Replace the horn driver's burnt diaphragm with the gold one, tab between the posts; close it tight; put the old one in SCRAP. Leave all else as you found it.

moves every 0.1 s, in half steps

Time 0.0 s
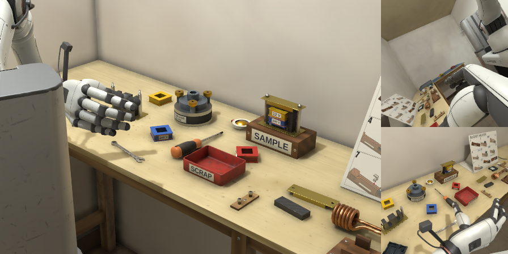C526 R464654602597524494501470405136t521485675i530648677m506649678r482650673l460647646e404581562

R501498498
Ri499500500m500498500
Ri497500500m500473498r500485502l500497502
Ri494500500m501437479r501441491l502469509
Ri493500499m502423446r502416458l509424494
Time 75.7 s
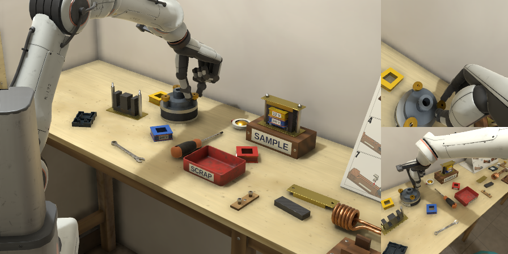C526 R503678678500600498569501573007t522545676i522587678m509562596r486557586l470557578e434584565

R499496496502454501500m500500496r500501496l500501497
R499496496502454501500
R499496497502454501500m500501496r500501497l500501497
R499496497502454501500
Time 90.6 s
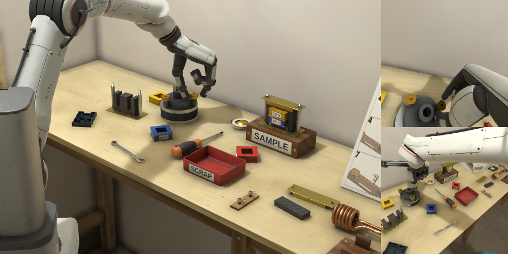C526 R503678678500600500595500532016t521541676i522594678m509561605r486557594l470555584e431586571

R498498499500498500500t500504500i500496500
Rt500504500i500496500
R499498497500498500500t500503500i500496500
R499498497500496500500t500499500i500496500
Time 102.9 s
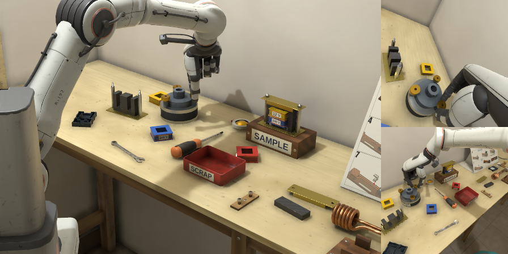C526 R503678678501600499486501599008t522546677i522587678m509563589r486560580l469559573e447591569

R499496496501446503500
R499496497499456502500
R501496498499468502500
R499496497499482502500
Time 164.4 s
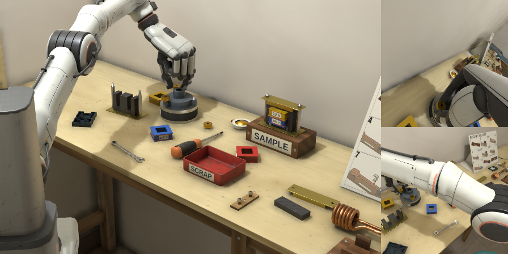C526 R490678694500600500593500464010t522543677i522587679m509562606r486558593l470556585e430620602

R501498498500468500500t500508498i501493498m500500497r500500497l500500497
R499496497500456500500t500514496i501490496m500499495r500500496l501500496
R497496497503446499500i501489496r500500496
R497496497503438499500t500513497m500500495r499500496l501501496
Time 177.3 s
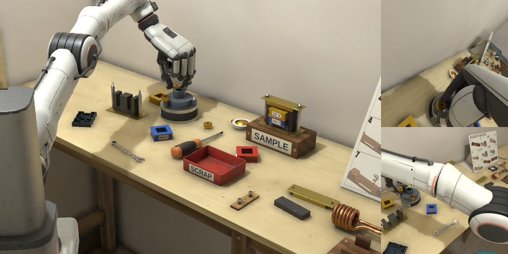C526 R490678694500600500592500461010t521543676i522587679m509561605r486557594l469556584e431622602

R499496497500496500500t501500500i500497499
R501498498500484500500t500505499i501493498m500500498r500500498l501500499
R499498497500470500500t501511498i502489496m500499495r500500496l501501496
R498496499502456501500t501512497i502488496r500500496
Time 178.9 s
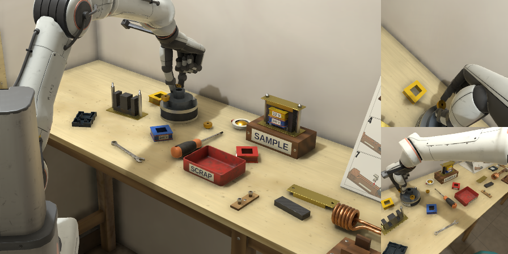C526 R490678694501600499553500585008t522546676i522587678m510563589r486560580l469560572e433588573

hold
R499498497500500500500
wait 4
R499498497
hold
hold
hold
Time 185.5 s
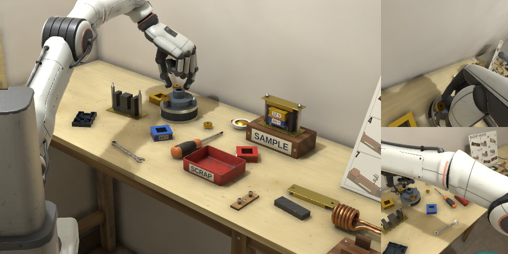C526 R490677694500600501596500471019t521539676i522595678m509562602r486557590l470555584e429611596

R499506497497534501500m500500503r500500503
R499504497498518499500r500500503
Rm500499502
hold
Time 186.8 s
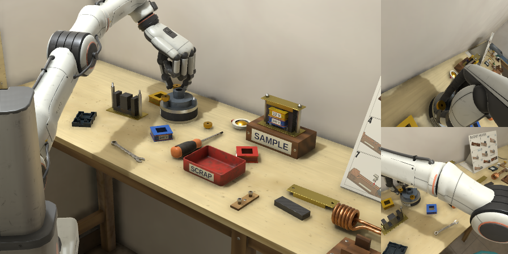C526 R490678694500600500593500463010t521543677i522587679m509561605r486557594l470556584e430620602

R499498497500470500500t501509497i502491497m500500496r500500496l500500496
R499496497500456500500t501513497i502488496m500499495l501500496
R499496497503446499500m500500495r500500496l501501496
R497496497503440499500t500513497m500500495r500500496l501501496
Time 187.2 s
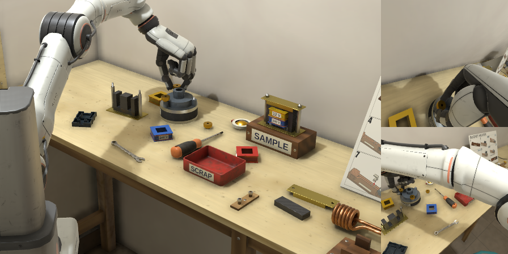C526 R491678694500600499600500492008t522544676i522585678m509561600r486557590l470556580e429605592

R497494497503430499500m500500495r500500496
R499496497503424499500t499511497i502488497m500500496r499501496l500501497
R499494497504424501500m500500496r499501496l500501497
R497494497504426501500i502487496m500500496r500501496l500501497
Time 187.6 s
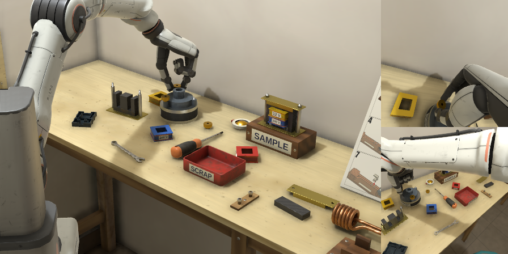C526 R490678694500600498589501545007t523546676i522587678m509562595r486558584l470558576e429592579

R497496497504432501500m500500496r500501496l500501497
R497496497504440501500m500501496l500501497
R499494497504452499500
R499494497504466501500t499509498m500502498r499502499l500501499
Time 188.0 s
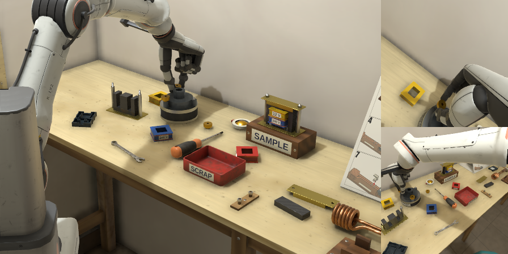C526 R490678694501600499560500580007t522546676i522588678m510563590r486558581l469559573e432588573

R499494497502480501500
R499494497502492501500
Rt500509497i502486496r500502499
hold
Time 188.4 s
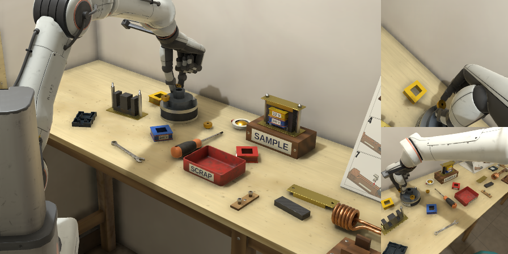C526 R490678694500600500553500585008t522546676i522588678m510564589r486560580l469560572e433588572

Rt500508498i502487497r500501499
R499494497500504500500t500504499i501494498
R497494497500512500500t500500501i500500499r500499500
R497496497499528502500t500499500i500501500
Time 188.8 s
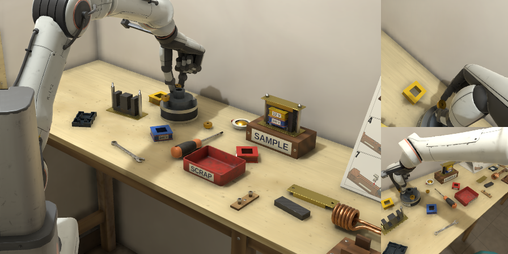C526 R490678694500600500558500581010t521546677i522590678m510564589r486561580l469560572e433588573

R499494497499544502500t500498500i500501500
R498494499500554500500t500497500i500501500
R498494499499560497500t500496500i499502499
R501496498499562497500t500496500i499504499m500498507r500500504l501498505
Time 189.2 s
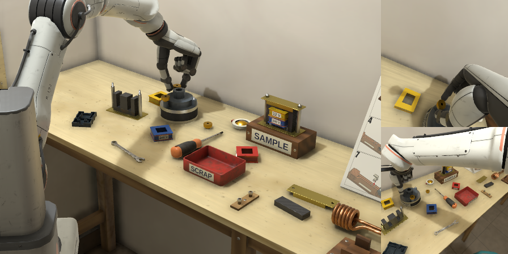C526 R490677694499600501586501551015t521542676i521592678m510564589r486560580l469559572e430589576

R500498500498564499500t500496500m500499506r500498505l500498504
R500498500498564499500i500502500m499499511r500498510l501497508
R498500499498564499500i500499500m499500506l500499505
R499498497496564499500m499501506r500499506l500500504
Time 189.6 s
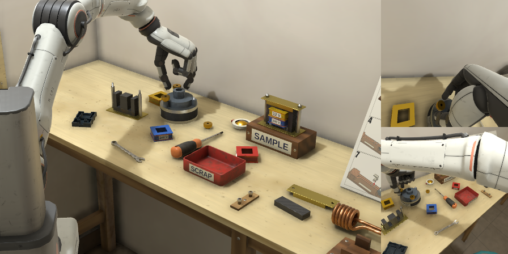C526 R490677694499600501600501505018t521539676i521595678m509562600r486558590l469556580e428597586

R501498498496560499500m500500503r500500503l501500502
R500500500498556499500i500499500m500500503r500500503l501500502
R499502497497548501500m500500503r500500502l501500502
R499504497497536501500m500500503l500500502
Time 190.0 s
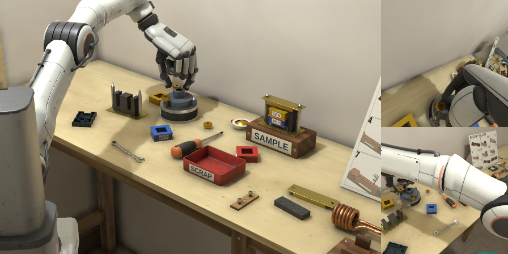C526 R491677694500600501594500466018t521539676i521595678m509562603r486558593l470557583e430614598

R499504497497522501500m500500503r500499501l500499502
hold
Rl501499501
hold
hold
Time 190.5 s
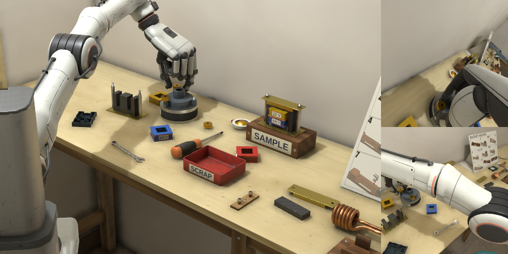C526 R490678694499600500592500461018t521539676i521595678m509561605r486557594l470555585e431623603

Rt500504500i500496500
hold
Rt500504500i500495500
R499498497500498500500t500504500i500495500
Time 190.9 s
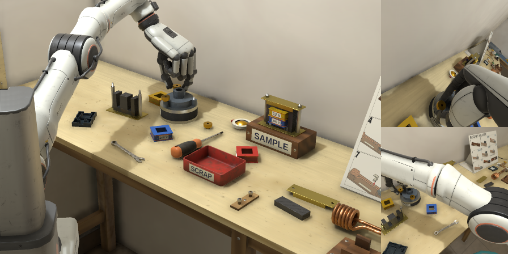C526 R490678694499600500592500461012t521543676i522590678m509562605r486557594l470555585e431623603

Rt500499500i500495500
R499496497501498498500i500495500
R501498498501488498500t500501500i500499500
R499498497500474500500t501506499i501496499m500500499r500500499l500500499
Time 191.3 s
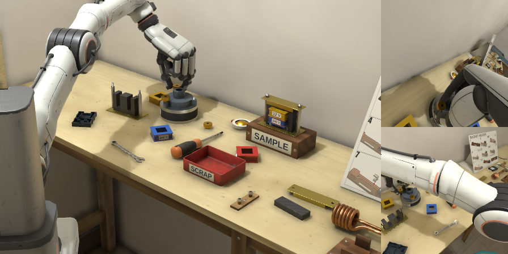C526 R491678694500600499595500468011t521542677i522587678m509562606r486557594l470555585e430619601

R499496497502460501500t501511498i502491497m500500495r500500496l500500496
R499496497502448501500t501513497i502488496l501501496
R499496497503442499500t500512497m500500495r500500496l501501496
R498496499503434499500t500512497i502488497m500500495r500500496l501501496
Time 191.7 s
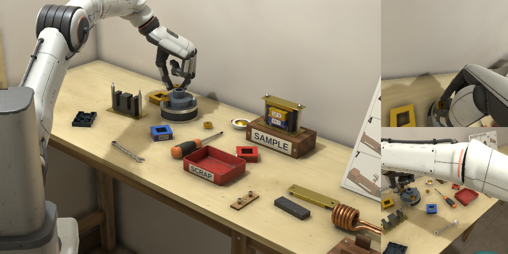C526 R490678694500600499600500507008t522545676i522586678m509562600r486557589l470556580e429602590

R497496497503426499500t500512497r500500496
R497496497504424499500m500500496r500501496l500501497
R497496497504426501500i501487496m500500496r500501496l500501497
R499496497504430501500
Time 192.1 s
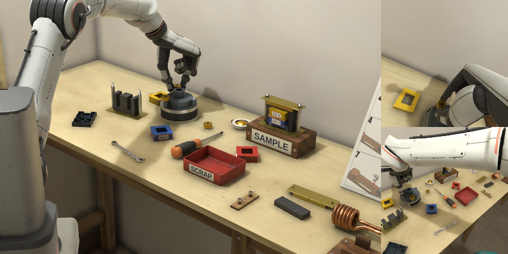C526 R490678694500600499580501559008t522546676i522588679m509562595r486557584l470557576e429590578

R499496497504436501500t500510497m500500496r499501496l500501497
R499494497504448501500m500500496l500501497
R499496497502462501500
R499494497502476501500m500501497r500502498l500501499
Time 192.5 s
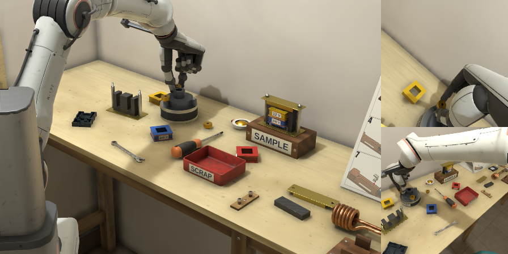C526 R490678694500600499555501584008t521546676i522587679m510562590r486558581l469559573e433588573

R499494497504488501500
hold
Rm500501500r499502499
hold
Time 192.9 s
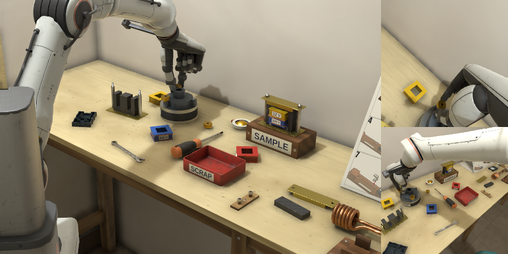C526 R490678694500600500552500585009t521546676i522587679m510564589r486560580l469559572e433588572

R497496497500504500500t500506499i501493498r500501500
R497496497500512500500t500501500i500499500m500499500r501499500
R497496497499524502500t500499500i500501500
R497496497497538501500t500498500i500501500r500499500
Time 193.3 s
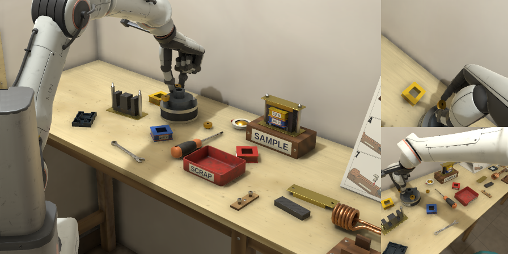C526 R490678694499600500563500578010t521545676i522590679m510563589r486560580l469559573e432588573

R499496497498550499500t501497500i500501500
R500496500500558500500t501496500i500501499
R501496498498562499500t500495500i499505499m500498504r500499503l500499502
R501496498498564499500m499499510r500498509l500499505
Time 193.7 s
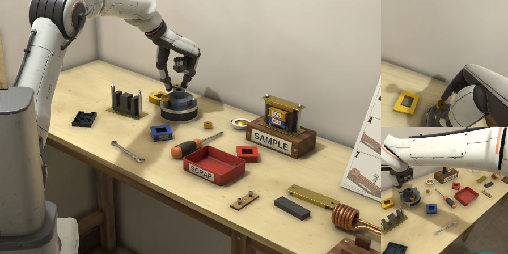C526 R490677694499600501590501543016t521540676i521594678m510562591r486559582l469559574e429590577

R498498499499564497500t500498500i500503500m499499508l500498505
R500500500496564499500i500499500r500499504l502496505
R500500500496564499500m500500503r500500503l501497505
R501500498498560499500m500500503r500500503l501499506
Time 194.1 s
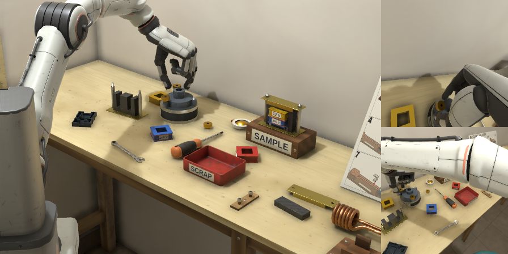C526 R490677694500600501600500497018t521539676i521595678m509561598r486557589l470555581e428600588

R499500497498558499500m500500503
R499500497497552501500m500500503r499500503
R499504497497540501500m500500503
R499504497497526501500m500500503r500500502
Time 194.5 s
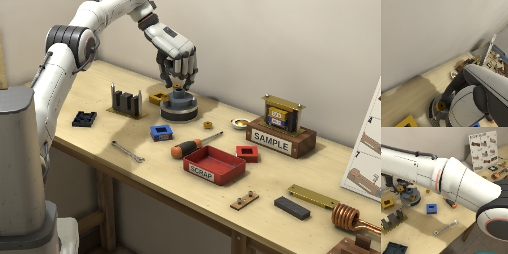C526 R491677694500600501593500463017t521539676i521595678m509560602r486557593l470555584e430617600

R499502497497512501500m500500503
Rm500501503
R499500496i500499500
hold
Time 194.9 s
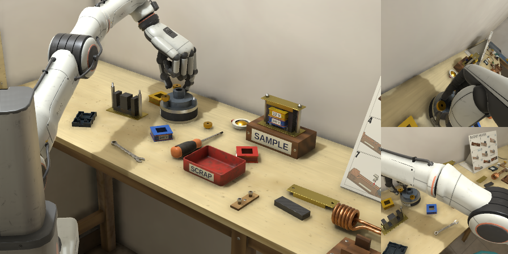C526 R490678694500600500592500460017t521539676i521594678m509561605r486557594l470555584e431622603

hold
Rt500503500i500495500
R499498497500498500500t500504500i500494500
Ri500494499
Rt500503500i501493499
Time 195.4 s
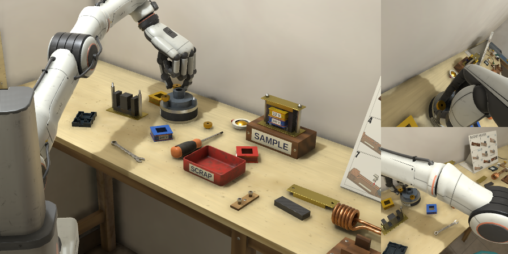C526 R490678694499600500592501461011t521542676i522588678m509561605r486557594l470555584e431622602

R499498497500498500500t500499500i501494500
R499498497501494498500t500499500i500501500
R498498499501484498500t500505499i500497499m499501499r500500499l500500499
R498498499500470500500t501510498i501493497m500500496r500500496l501500496
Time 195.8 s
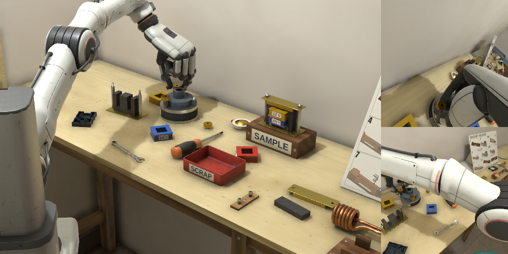C526 R490678694500600499595500470010t521543676i522587678m509562604r486557593l470555584e430617600

R499496497500454500500t501512497i502489496m500500495
R499496497502446501500m500500495r500500496l501501496
R499496497504440499500t500511497i502489497m500500495r500500496l501501496
R499494497504430499500m500500496r500500496
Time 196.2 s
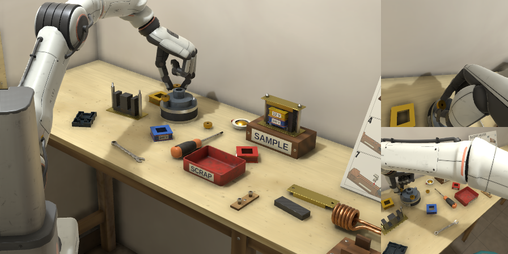C526 R490678694500600499599500512008t522545676i523587678m509562598r486557587l470556578e428601589

R497494497503424499500m500500496r500501496l500501497
R496494499503424499500m500500496r499501496l500501497
R499494497504426501500
R499496497504434501500m500500496r499501496l500501497
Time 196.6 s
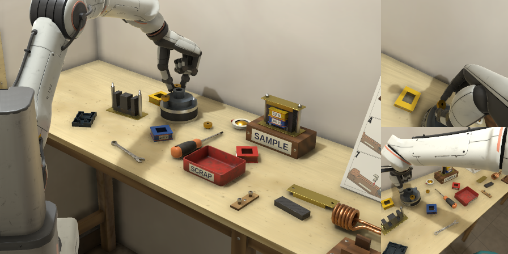C526 R490678694500600499577501564008t522546676i522587678m509562594r486558583l470558575e430590577

R499496497504440501500
R499494497504454501500t500508498m500501496r500502498l500501498
R499494497504468501500
R499494497502480501500i501487496m500501498r500502499l500501499
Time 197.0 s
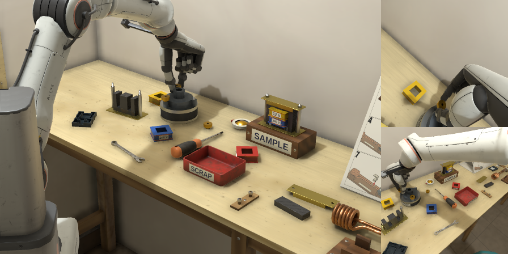C526 R490678694500600500554500584008t522546676i522587678m509563589r486560580l469559573e433588573

hold
hold
R497494497501508503500t500507498i502489497
R497496497501518503500t500503499i501495499
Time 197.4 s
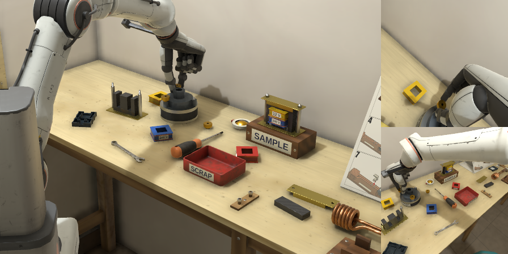C526 R490678694499600500556500583009t521546676i522588678m509564589r486560580l469560572e433588573

R497496497500534500500t500499500i500501500
R497494497498548499500
R498494499498556499500t501498500i500501499
R501494498498560499500t501497500i500501499
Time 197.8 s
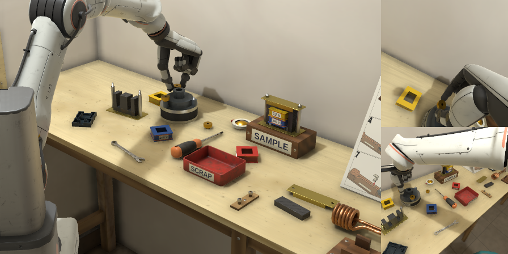C526 R490678694499600500581501558012t522544676i522590678m509564589r486560580l469560572e430589575

R501496498498562499500t500496500i499502500
R501498498498566499500t500498500i499502500
R501500498498566499500t500498500i500502500m500500503r500499502l500499502
R498498499498564499500m500496506r500499505l501496504
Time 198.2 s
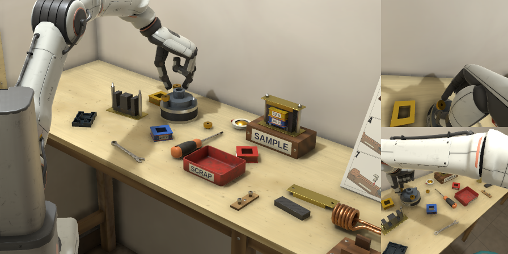C526 R490677694499600501599501513016t522541676i521593678m509563590r486560581l468559573e428596584

R499498497496562499500t500498501i500501500m500498510r500498505l500498506
R501500498496558499500m500499506r500498509l502497505
R503500499498554499500m500500504l501499507
R501502498498544499500m499500503r500499506
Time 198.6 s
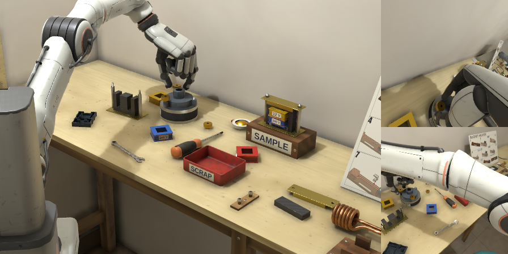C526 R491677694500600501596500472017t522539677i521594678m510561598r486557590l470555581e429611596

R497504497497534501500l500501504
R497504497497520501500m500500503r500500503l500500502
Rm500500503
Rm500500503l501500501
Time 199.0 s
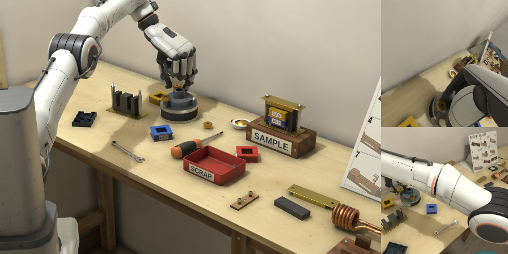C526 R490678694500600500592500460017t522539677i521594678m509560602r486557594l469555584e431622603

Rm500501503
Rt500503500i500498500m500502503
Rt500505500i500496500
R499498497500498500500t500505500i500496500
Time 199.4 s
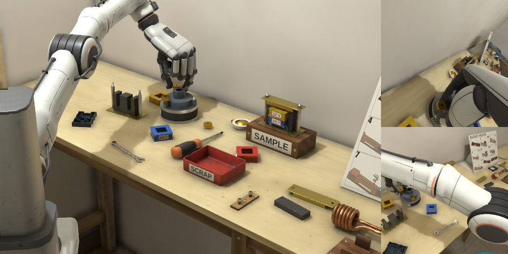C526 R490678694500600500592500460013t522542677i522592678m509562605r486557594l470556585e431623603

Rt499505500i500495500
Rt499500500i500495500
R501498498500498500500i500495500
R501498498500496500500t500502500i500499500
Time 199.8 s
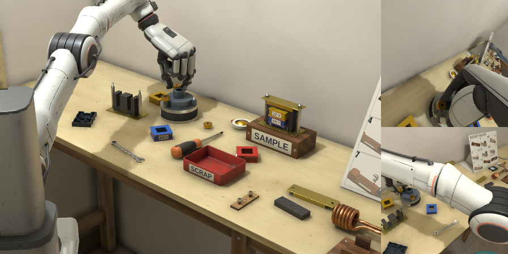C526 R490678694500600500592500462011t521543677i522587678m509562605r486557594l470556585e431622602

R501498498500484500500t501508498i501496498m500500499r500500499l500500499
R499498497500470500500t501513497i501492497m500500496r500500496l500500496
R499496496503456499500t501515496i502489497m500499495l501500496
R499496497503446499500m500500495r500500496l501501496
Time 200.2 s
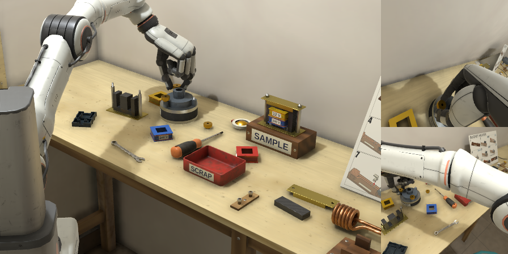C526 R490678694500600499599500487008t522545677i522587678m509562601r486557590l470556581e429609595

R499496497503440499500m500500495r500500496l501501496
R499496497503432499500i501489497m500500496r500500496
R499496497504426499500m500500496r500501496l500501497
R499496497504424501500m500500496r500501496l500501497
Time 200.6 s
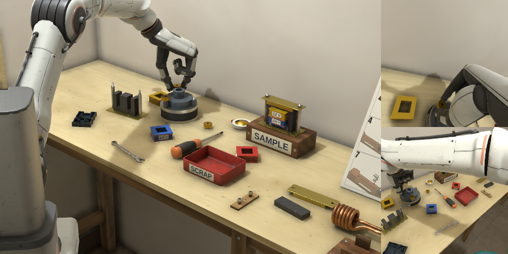C526 R490678694500600499592501539008t522546677i522588678m510562596r486558586l470557577e428594582

R499496497504426501500
R499496497504432501500t500511497m500500496r499501496l500501497
R499496497504440501500i502487496m500500496l500501497
R499494497504452499500
